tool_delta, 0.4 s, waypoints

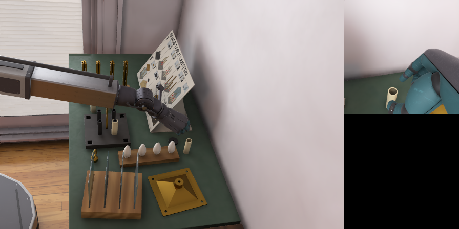R 181 972 995, 29 87 39, 89 -10 -44, 21, tips 15 20 122, 15 76 123, 6 36 87, -8 31 78, -18 32 70. Base. Camera 1906, 10 67 73, 99 -15 0

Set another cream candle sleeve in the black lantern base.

R488535559499507524499t500500500i500500500m500500500r500500499l500501501
